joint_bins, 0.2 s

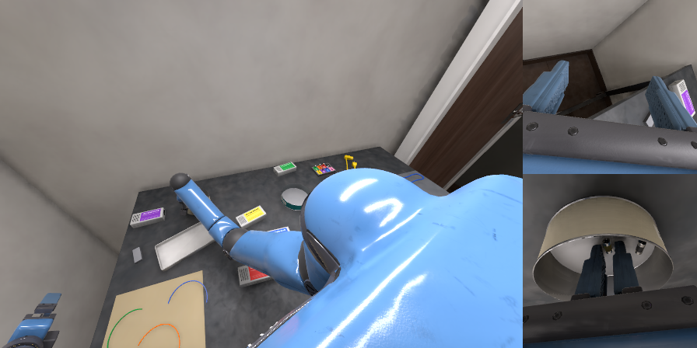R joints -2 37 73 -11 -94 33, 702 -234 22, 29 -18 -94, 55 84 0, 14. L joints 6 0 135 0 -80 -146, 549 263 130, 81 8 -58, 40 -79 45, 94. Torso joints 560. Base. Head -46 41. Camera 88 -61 694, 52 -54 -66, -72 -69 0

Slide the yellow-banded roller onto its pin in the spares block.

119 106 155 104 150 135 38 128 128 128 128 128 128 255 128 128 128 128 128 128
